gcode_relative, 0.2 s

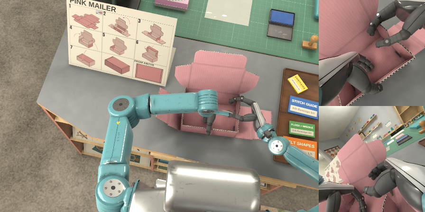R 516 -72 82, 7 98 -17, 100 -7 -2, 31, tips 15 24 124, 21 70 125, 5 71 125. L 439 -3 33, -48 -15 -86, -86 -10 50, 54, tips 15 -12 124, 21 -82 125, 4 -82 125. Base. Camera -19 97 1283, 37 8 -93, 22 -97 1

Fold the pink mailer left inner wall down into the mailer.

T1 G91 G1 X-13.2 Y-0.9 Z-4.0 A-1.4 B-2.3 C3.6 S30.0
T1 M100 (middle) 0.1 -1.0 0.0
T2 G91 G1 X0.0 Y0.0 Z0.0 A0.0 B0.0 C0.0 S69.1
